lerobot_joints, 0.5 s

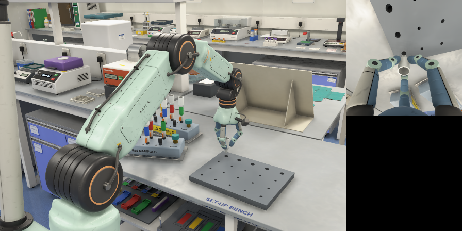R joints 0 44 68 0 59 -131, 610 5 72, 1 1 -100, -66 75 0, 18, tips 0 -17 146, 14 8 146, -15 9 147. Torso joints 270. Base. Camera -403 -520 635, 74 56 -37, 59 -81 -4
{"j1.pos": -0.3, "j2.pos": 43.8, "j3.pos": 68.3, "j4.pos": 0.5, "j5.pos": 59.3, "j6.pos": -131.4, "grip.pos": 13, "thumb_x.pos": 0.0, "thumb_y.pos": -17.3, "thumb_z.pos": 145.9, "index_x.pos": 14.1, "index_y.pos": 8.2, "index_z.pos": 145.9, "middle_x.pos": -14.9, "middle_y.pos": 9.4, "middle_z.pos": 146.5, "t1.pos": 269.7, "forward.pos": 0.0, "left.pos": 0.0, "turn_left.pos": 0.0}

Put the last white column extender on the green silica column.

{"j1.pos": -7.6, "j2.pos": 38.3, "j3.pos": 69.8, "j4.pos": -0.8, "j5.pos": 63.3, "j6.pos": -120.3, "grip.pos": 2, "thumb_x.pos": 0.0, "thumb_y.pos": 1.9, "thumb_z.pos": 135.3, "index_x.pos": -11.0, "index_y.pos": -5.8, "index_z.pos": 128.8, "middle_x.pos": 10.5, "middle_y.pos": -5.8, "middle_z.pos": 128.9, "t1.pos": 269.7, "forward.pos": 0.0, "left.pos": 0.0, "turn_left.pos": 0.0}
